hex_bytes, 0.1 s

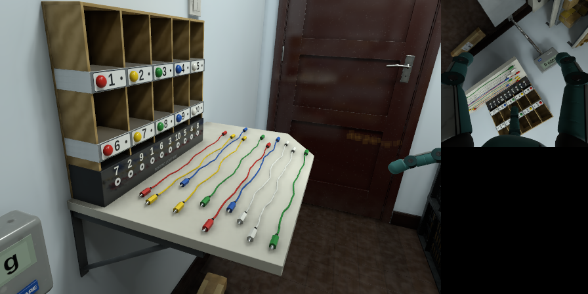R 312 218 348, -73 68 10, -68 -70 -19, 148, tips 0 -84 153, 73 42 153, -73 42 153. Base. Camera 353, 1 35 94, 100 -4 0

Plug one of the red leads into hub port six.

8008008008008008000008008008008008008008008008009677FE7E2
